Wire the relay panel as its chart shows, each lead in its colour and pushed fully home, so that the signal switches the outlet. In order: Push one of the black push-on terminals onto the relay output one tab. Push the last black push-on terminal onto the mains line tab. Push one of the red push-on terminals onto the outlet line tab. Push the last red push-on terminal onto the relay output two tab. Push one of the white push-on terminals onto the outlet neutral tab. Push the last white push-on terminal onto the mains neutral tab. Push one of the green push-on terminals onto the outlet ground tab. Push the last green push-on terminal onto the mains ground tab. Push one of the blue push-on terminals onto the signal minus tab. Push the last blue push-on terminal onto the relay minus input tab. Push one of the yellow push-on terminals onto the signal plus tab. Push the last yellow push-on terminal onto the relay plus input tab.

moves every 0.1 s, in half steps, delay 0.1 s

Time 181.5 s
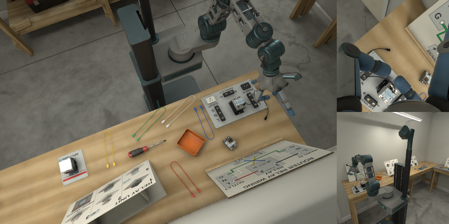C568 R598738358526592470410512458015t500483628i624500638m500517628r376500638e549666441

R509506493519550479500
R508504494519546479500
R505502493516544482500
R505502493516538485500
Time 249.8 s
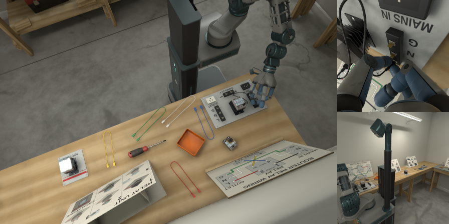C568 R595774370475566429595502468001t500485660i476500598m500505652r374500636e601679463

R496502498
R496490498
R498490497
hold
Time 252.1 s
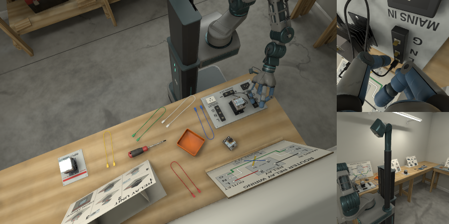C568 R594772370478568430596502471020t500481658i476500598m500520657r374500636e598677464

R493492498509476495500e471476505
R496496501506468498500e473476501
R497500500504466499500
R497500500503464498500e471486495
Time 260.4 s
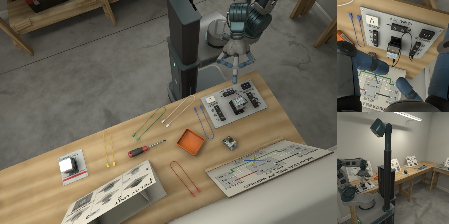C568 R560733395506588452597483481026t500477627i624500638m500522627r376500638e607663472

R452476510523548474500t500507497i498500502m500491495r504500504e466496441
R482486507528562470500t500508495i495500505m500488492r505500504e465494479
R503494500533572471500t500499501i501500499m500500501r499500499
R514498499534578475500t500502500i498500502m500497500r500500499
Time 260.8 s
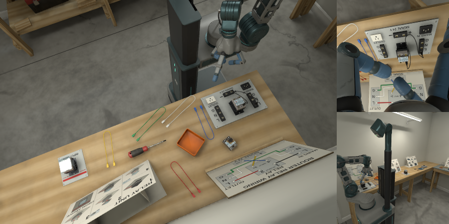C568 R552729397506594466578474443009t500485623i621500641m500512621r380500642e603663457

R516500500532580479500t500497504i503500497m500505506r496500496
R516500500532580482500t500501501i501500499m500499502r501500500
R516500500533580487500t500503499i497500502m500495498r504500503
R516500500532582492500t500500502i502500498m500502503r498500499
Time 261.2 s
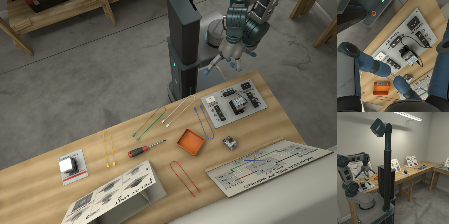C568 R555729398506599486528485405013t500483626i622500640m500514625r378500640e598662458

R517500499532582495500
R517500499533582499500r497500498
R519500498534580504500r499500499
R533502497529570508500
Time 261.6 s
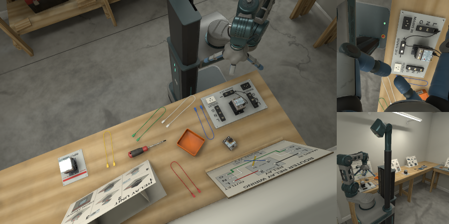C568 R558729398507600507468509406014t500483628i624500638m500516627r376500639e592662456

R548502493525560509500m500501500r499500499
R574502490520548509500
R596504485517538509500
R612504483515532509500
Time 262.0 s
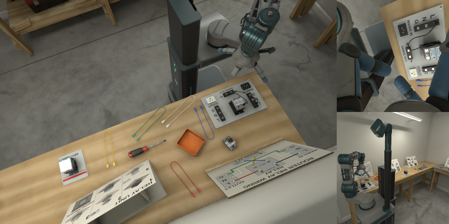C568 R571729397507597521432520429015t500483628i624500638m500517628r376500638e589661450

R617502483512530508500
R614502483511528507500
R606502482509526505500
R584500484508522504500
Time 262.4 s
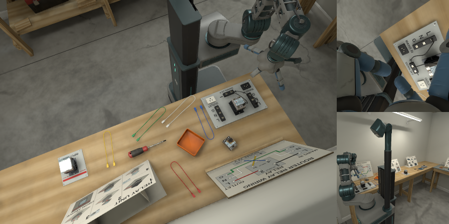C568 R595730393506595529417521448015t500483628i624500638m500517628r376500638e595664444

R558500490505514503500
R526498494503508500500
hold
R499498498
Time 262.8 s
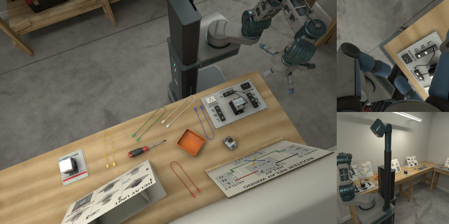C568 R606730392506594532412520457015t500483628i624500638m500517628r376500638e600666439

hold
hold
Ri493500506r498500498
Ri486500511
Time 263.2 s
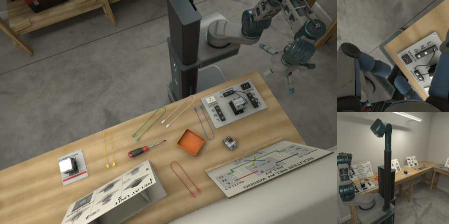C568 R606730392507594532412521457015t500483628i624500638m500517628r376500638e600667439

Ri486500511
Ri486500510
Ri485500509
Ri485500508
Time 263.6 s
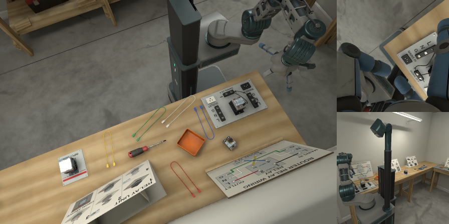C568 R606730392507594532412521457015t500483628i609500650m500517628r374500636e600667439

Ri484500508
Ri484500507
Ri484500506
Ri483500505
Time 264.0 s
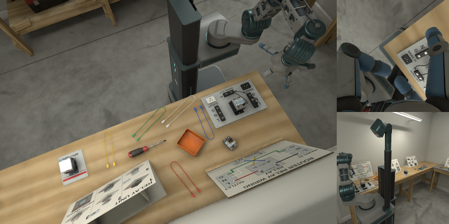C568 R606730391507594532412521457015t500483628i590500659m500517628r374500636e600667439

Ri483500504
Ri483500504
Ri483500503
Ri483500502 B497500500
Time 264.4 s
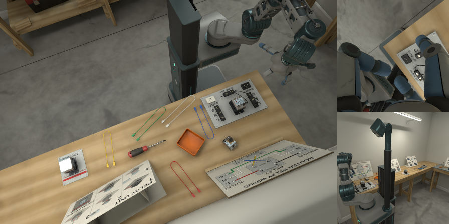C568 R606730391507594532412521457015t500483628i571500665m500517628r374500636e600667439

Ri483500501 B489500501
Ri483500500 B477500503
Ri483500499 B465500505
Ri483500499 B455500506
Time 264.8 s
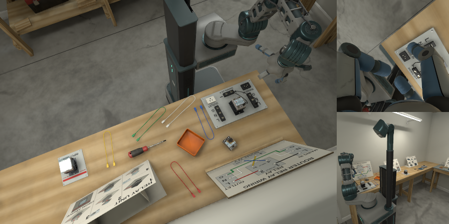C568 R600730389506595532413521456015t500483628i551500666m500517628r374500636e595667437

Ri483500498 B447500507
Ri483500497 B441500508
Ri484500496 B437499508
Ri484500495 B437499509
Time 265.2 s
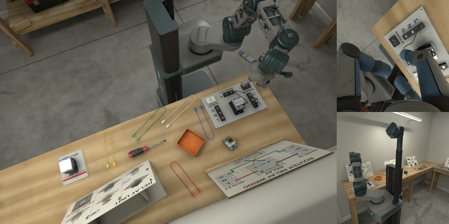C568 R579730381506594532413521454015t500483628i532500664m500517628r374500636e575667430

Ri484500495 B439499507
R501500502i485500494 B443500505
Ri485500493 B450500505
Ri485500492 B459500505
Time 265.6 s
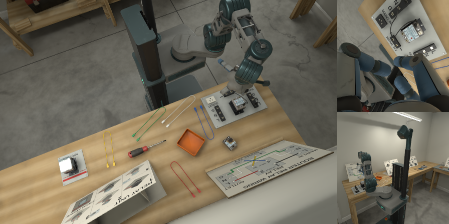C568 R556730372505594532414521453015t500483628i513500658m500517628r374500636e551667420

Ri486500492 B469500505
Ri486500491 B481500502
Ri487500491 B491500501
Ri487500490 B492500499
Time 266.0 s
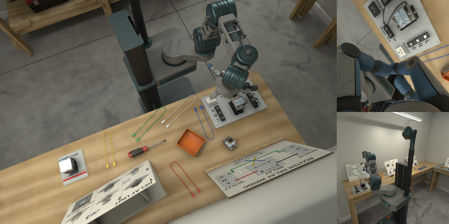C568 R546730368505594533415521452016t500483628i497500648m500517628r374500636e538667415

Ri488500489 B482500497
Ri489500490 B470500496
Ri492500491 B459500494
Ri494500492 B450500493
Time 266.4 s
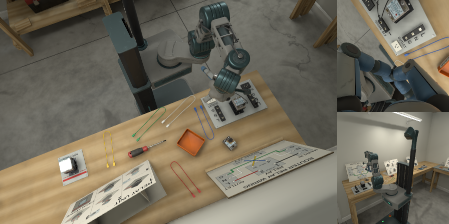C568 R537730364505594532415521452016t500483628i484500638m500518628r374500636e531667412

B443500492
Ri496500494 B439500492
Ri497500494 B437501491
Ri497500494 B438501491
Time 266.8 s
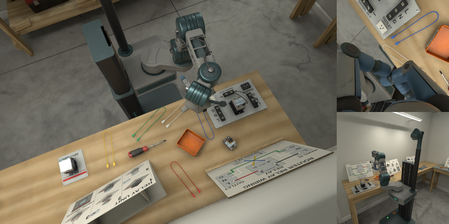C568 R512730352506594532414521454016t500483628i480500631m500518628r374500636e508667401

Ri498500494 B442500493
Ri498500494 B448500495
Ri498500494 B456500494
Ri498500494 B466500495
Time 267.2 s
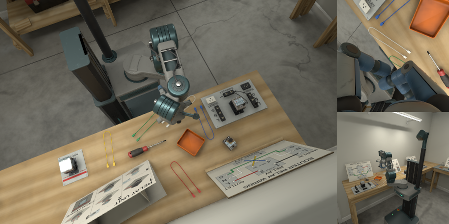C568 R487730341507594532413521456016t500483628i478500625m500518628r374500636e484667389

Ri499500494 B477500497
Ri499500495 B489500499
Ri499500495
Ri499500495
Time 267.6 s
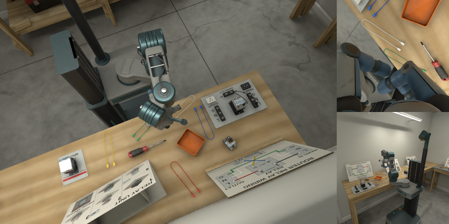C568 R479730337507594532412521457016t500483628i476500618m500518628r374500636e473667384

Ri499500495
Ri500500495
Ri500500495
Ri500500495
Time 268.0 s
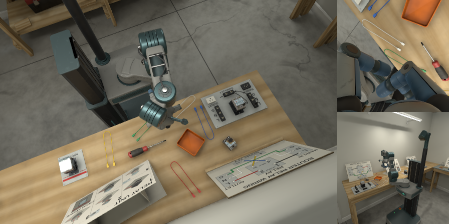C568 R479730337507594532412521457016t500483628i475500612m500518628r374500636e473667385

Ri500500495
Ri500500495
Ri500500495
Ri500500495
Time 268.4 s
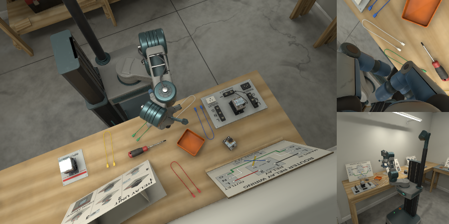C568 R479730338507594532412521457016t500483628i475500606m500518628r374500636e473667385

R500502497i501500495
R503506488i501500495
R508514471i501500495
R511522453
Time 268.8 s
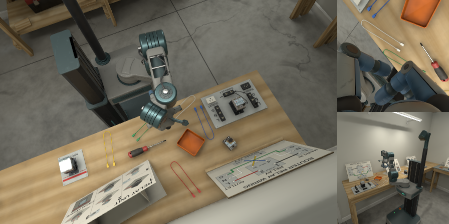C568 R480731336507594532412521457016t500483628i476500600m500518628r374500636e474667384

R514530438
R517536428
R519538424
R519538421
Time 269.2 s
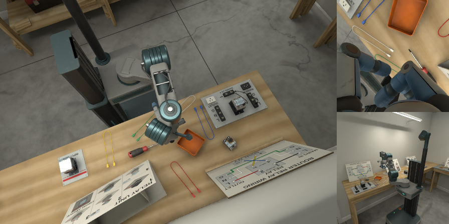C568 R483738323506594533412521457016t500483628i477500598m500518628r374500636e476673371

R519538421
R517540425
R515544432
R510548446
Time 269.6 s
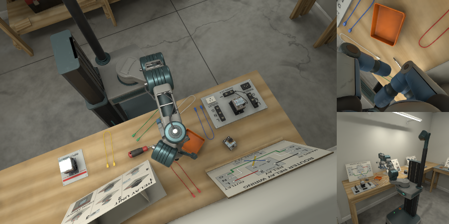C568 R487746307506594533412521457016t500483628i477500598m500518628r374500636e478682355

R504554461
R498560478
R496562488
R495560491
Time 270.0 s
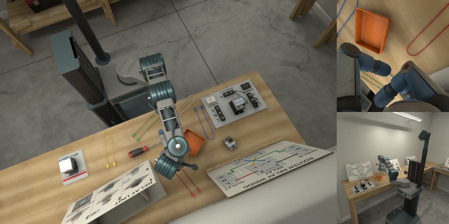C568 R488758300507594533412521457016t500483628i477500598m500518628r374500636e479693346

R494552492
R496538495
R499522498
hold
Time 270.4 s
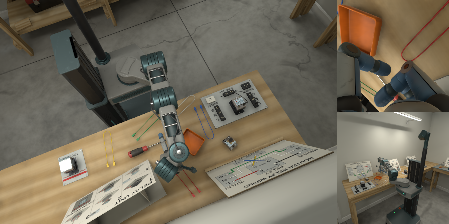C568 R487768298507594532412521457016t500483628i477500598m500518628r374500636e481703344

R500502500
R500500500500502500500
hold
hold
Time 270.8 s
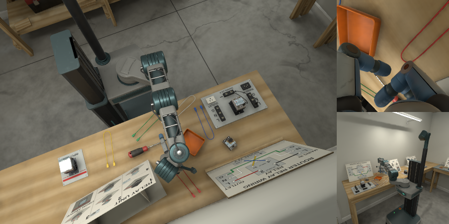C568 R487769298507594532412521457016t500483628i477500598m500518628r374500636e481704344

R503508498
R506522495
R513538490
R517546489
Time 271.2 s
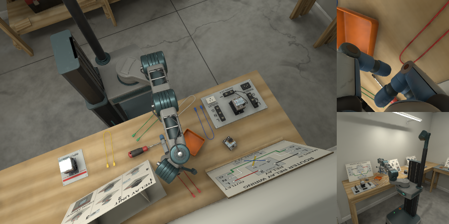C568 R488772297507594532412521458016t500483628i477500598m500518628r374500636e481706343

R517548489
R514546492
R508538494
R503528498
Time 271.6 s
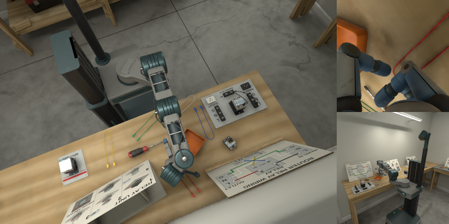C568 R491782295507594533412521458016t500483628i477500598m500518628r374500636e483716340

R500520500
R498516501
R495510507
R492504512
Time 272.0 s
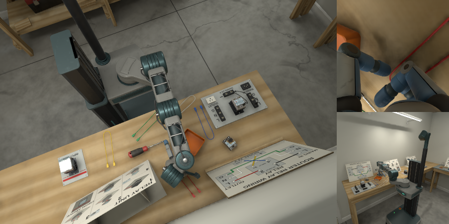C568 R491786295507594532412521458016t500483628i477500598m500517628r374500636e484721340

R491502520
R487502523
R483500526
R477500529
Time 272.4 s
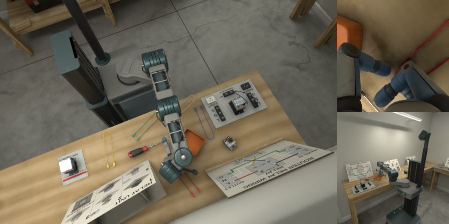C568 R489786299507595532412521458015t500483628i477500598m500517627r374500636e484721343

R474500528
R474500526
R476500527
R474500528
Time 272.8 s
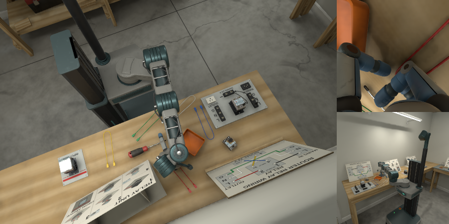C568 R483786305507595532412521458015t500483628i477500598m500517627r374500636e482719348

R474500528
R474500528
R476500527
R476500527
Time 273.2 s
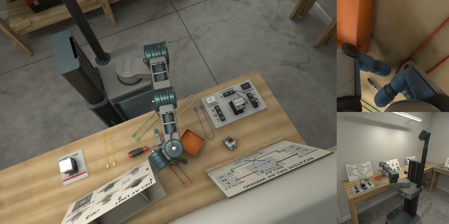C568 R478786311508595532412521458015t500483628i477500598m500517627r374500636e480718353

R481500521
R487498513
R495488504
R503474498
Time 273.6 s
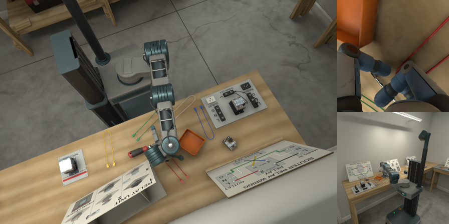C568 R474786315507594532412521458015t500483628i477500598m500517627r374500636e478717356

R508464491498500501500
R509458485
R518460468494498505500
R529464446488498507500
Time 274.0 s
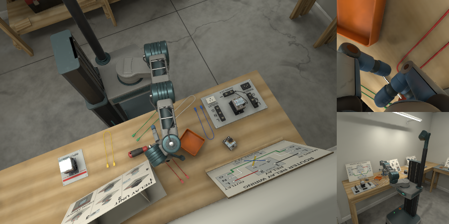C568 R476778312506595531412520457016t500483628i477500598m500517627r374500636e478711356

R538468432482496509500
R538468426480496511500
R540470425480496511500
R540474425481498508500
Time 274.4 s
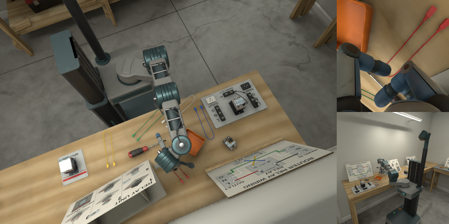C568 R483771298498598520412508453016t500483628i477500598m500517627r374500636e483706351

R535490429484498505500
R529508434
R520518445496500501500
R515518458
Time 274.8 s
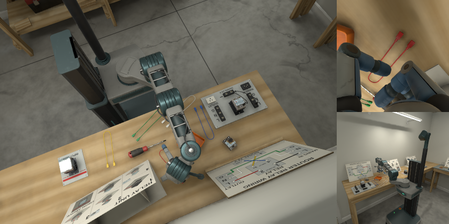C568 R490771283494599512412500452016t500483628i477500598m500517627r374500636e486705343

R510510477
R503506490
R500502497
hold
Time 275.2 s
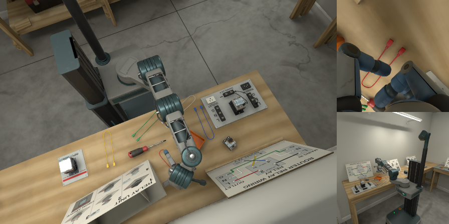C568 R491773279494599511412500452016t500483628i477500598m500517627r374500636e485708338

hold
R502508496500496500500r498500498
R505516493500490500500
R506530488500484500500
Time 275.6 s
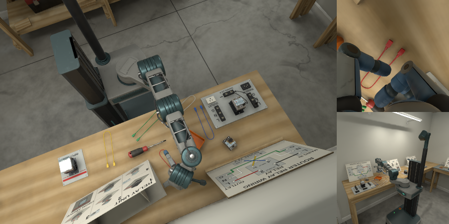C568 R492774278494599511413500450016t500483628i477500598m500517627r373500635e485709338

R508540484500480500500r498500498
R508544484500482500500
R508540488499484498500
R505532493r498500498
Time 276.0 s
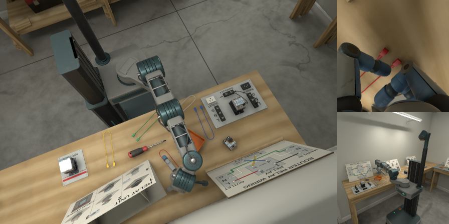C568 R493782275492599510420500439016t500483628i477500598m500517627r371500633e486715336

R503524498
R500516497498498501500
R500510500
R500506500500500500500
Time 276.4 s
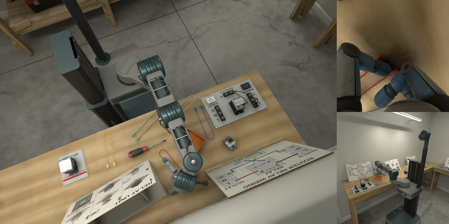C568 R494787275492599509423500437016t500483628i477500598m500517627r370500631e486720336

hold
hold
hold
hold
Rt500498504m500498501
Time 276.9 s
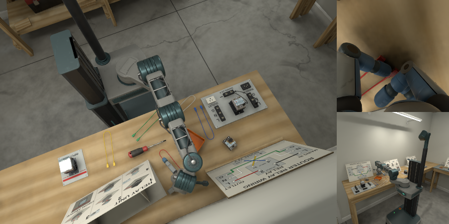C568 R494787275492599510422500437015t500483627i477500598m500517627r369500631e486721335

Rt500501503
Rt500503502
Rm500498501
Rt500503502m500498501
R497502500t500503502
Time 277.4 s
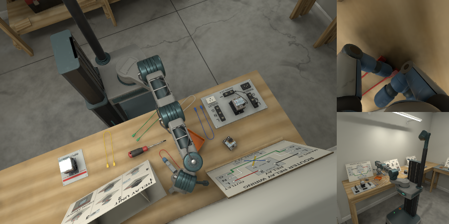C568 R494787275493599509423500437010t500486628i477500598m500515628r369500631e486721336

Rt500503501m500498500
Rt500503501m500498500
Rt500503501
Rt500503501m500498501
Rt500503501
